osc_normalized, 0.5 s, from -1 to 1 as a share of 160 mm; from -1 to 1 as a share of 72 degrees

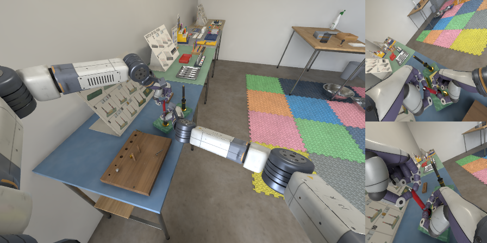R 654 221 872, 30 85 -44, 94 -33 0, 1, tips 18 34 107, 18 56 108, 7 45 63, -10 43 56, -22 42 51. L 653 214 939, -2 3 -100, -90 42 3, 2, tips 17 -34 106, 18 -57 108, 7 -45 63, -10 -41 57, -21 -41 52. Head 12 44. Camera 130 17 1348, 71 15 -69, 20 -98 0

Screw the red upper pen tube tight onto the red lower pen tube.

[0.000, 0.000, 0.000, 0.000, 0.000, 0.000, 1.00, -0.008, -0.001, 0.002, 0.001, -0.001, -0.009, 0.000, 0.000, 0.000, 0.000, 0.000, 0.000, 0.000, 0.000, 0.000, 0.001, -0.007, -0.001, -0.009, 0.011, -0.633, 1.00, 0.000, 0.000, 0.000, 0.000, 0.000, 0.000, 0.000, 0.000, 0.000, 0.002, -0.011, -0.002, -0.003, -0.007, -0.008, 0.000, 0.000]
